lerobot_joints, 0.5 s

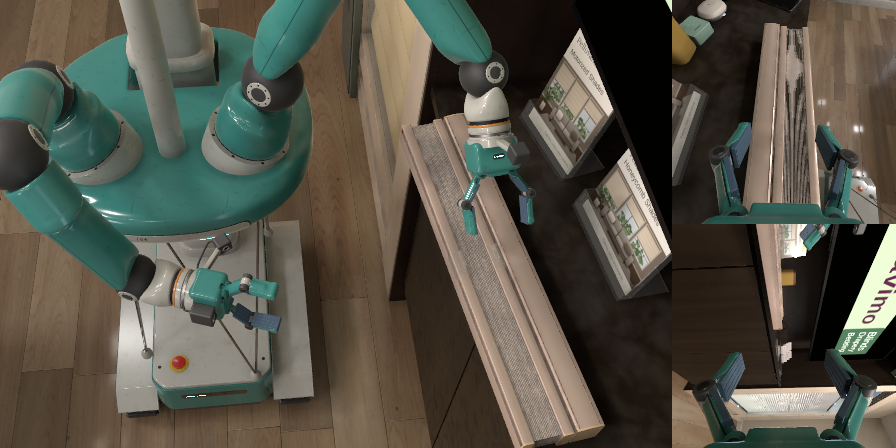R joints -20 57 120 130 70 -95, 462 181 957, 33 95 0, 0 0 100, 96. L joints 57 -3 119 55 30 81, 379 531 1025, 70 9 -71, 13 -99 0, 79. Torso joints 524. Camera 1011 189 2004, -55 8 -83, 10 99 2
{"right_j1.pos": -20.1, "right_j2.pos": 57.5, "right_j3.pos": 120.5, "right_j4.pos": 129.7, "right_j5.pos": 69.6, "right_j6.pos": -95.3, "right_grip.pos": 100, "left_j1.pos": 57.3, "left_j2.pos": -3.3, "left_j3.pos": 118.9, "left_j4.pos": 55.1, "left_j5.pos": 30.1, "left_j6.pos": 81.3, "left_grip.pos": 83, "t1.pos": 524.4}

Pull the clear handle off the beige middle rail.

{"right_j1.pos": -20.1, "right_j2.pos": 57.5, "right_j3.pos": 120.5, "right_j4.pos": 129.6, "right_j5.pos": 69.6, "right_j6.pos": -95.3, "right_grip.pos": 100, "left_j1.pos": 58.5, "left_j2.pos": 2.8, "left_j3.pos": 121.5, "left_j4.pos": 69.7, "left_j5.pos": 26.8, "left_j6.pos": 64.4, "left_grip.pos": 31, "t1.pos": 524.4}
